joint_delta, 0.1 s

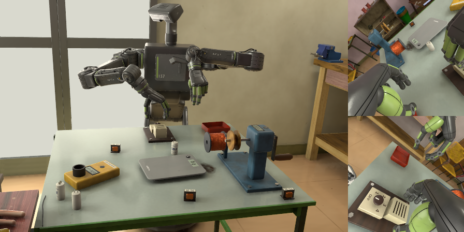R joints 76 37 -68 93 105 -75 -43, 465 -75 103, -1 3 -100, -9 100 3, 61, tips 15 9 125, 21 85 126, 4 85 125, -12 86 122, -27 88 109. L joints 100 35 -84 127 66 -101 97, 418 98 166, 0 1 -100, -99 -17 0, 37, tips 15 -21 124, 24 -73 126, 6 -73 125, -10 -40 66, -22 -39 60. Torso joints 230. Base. Camera 1995 -90 607, -95 6 -31, 5 100 4

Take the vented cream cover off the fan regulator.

R507472496487498485482501t500500500i500501500m500499500r500500500 L500500500500500500500501t500500500i500500500m500500500r500500500l500500500
